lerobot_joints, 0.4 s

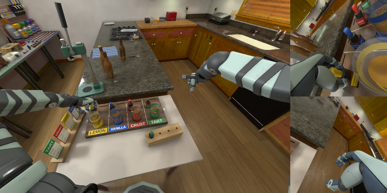R joints 129 16 50 77 52 -10 -27, 636 -130 251, 0 0 -100, 100 1 0, 46, tips 12 10 104, 20 68 106, 6 68 106, -9 34 55. L joints 152 55 -15 101 2 -8 -65, 476 452 84, 0 0 -100, -98 18 0, 21, tips 13 -22 104, 20 -56 105, 5 -56 105, -9 -35 47. Torso joints 746. Base. Camera 132 20 641, 68 15 -71, 22 -98 0
{"right_j1.pos": 128.9, "right_j2.pos": 16.2, "right_j3.pos": 50.4, "right_j4.pos": 76.7, "right_j5.pos": 51.6, "right_j6.pos": -10.2, "right_j7.pos": -26.6, "right_grip.pos": 57, "right_thumb_x.pos": 12.3, "right_thumb_y.pos": 10.0, "right_thumb_z.pos": 104.3, "right_index_x.pos": 20.0, "right_index_y.pos": 68.2, "right_index_z.pos": 105.6, "right_middle_x.pos": 5.8, "right_middle_y.pos": 68.4, "right_middle_z.pos": 105.8, "right_ring_x.pos": -8.6, "right_ring_y.pos": 33.7, "right_ring_z.pos": 55.3, "left_j1.pos": 151.9, "left_j2.pos": 55.3, "left_j3.pos": -15.1, "left_j4.pos": 101.5, "left_j5.pos": 2.5, "left_j6.pos": -7.9, "left_j7.pos": -64.8, "left_grip.pos": 26, "left_thumb_x.pos": 12.7, "left_thumb_y.pos": -21.8, "left_thumb_z.pos": 104.2, "left_index_x.pos": 20.5, "left_index_y.pos": -55.6, "left_index_z.pos": 105.2, "left_middle_x.pos": 5.2, "left_middle_y.pos": -55.8, "left_middle_z.pos": 104.9, "left_ring_x.pos": -8.5, "left_ring_y.pos": -35.4, "left_ring_z.pos": 47.3, "t1.pos": 746.2, "forward.pos": 0.0, "left.pos": 0.0, "turn_left.pos": 0.0}

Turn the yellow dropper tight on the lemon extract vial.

{"right_j1.pos": 128.9, "right_j2.pos": 16.2, "right_j3.pos": 50.4, "right_j4.pos": 76.8, "right_j5.pos": 51.6, "right_j6.pos": -10.2, "right_j7.pos": -26.6, "right_grip.pos": 57, "right_thumb_x.pos": 12.2, "right_thumb_y.pos": 10.0, "right_thumb_z.pos": 104.4, "right_index_x.pos": 20.0, "right_index_y.pos": 68.9, "right_index_z.pos": 105.6, "right_middle_x.pos": 5.7, "right_middle_y.pos": 68.3, "right_middle_z.pos": 105.8, "right_ring_x.pos": -8.6, "right_ring_y.pos": 33.8, "right_ring_z.pos": 55.1, "left_j1.pos": 132.6, "left_j2.pos": 52.9, "left_j3.pos": -8.3, "left_j4.pos": 76.3, "left_j5.pos": -15.8, "left_j6.pos": -50.5, "left_j7.pos": -94.2, "left_grip.pos": 8, "left_thumb_x.pos": 14.3, "left_thumb_y.pos": -38.9, "left_thumb_z.pos": 99.1, "left_index_x.pos": 19.0, "left_index_y.pos": -46.5, "left_index_z.pos": 102.6, "left_middle_x.pos": 5.0, "left_middle_y.pos": -48.1, "left_middle_z.pos": 102.2, "left_ring_x.pos": -8.5, "left_ring_y.pos": -35.4, "left_ring_z.pos": 47.2, "t1.pos": 746.2, "forward.pos": -0.1, "left.pos": -0.1, "turn_left.pos": 0.0}
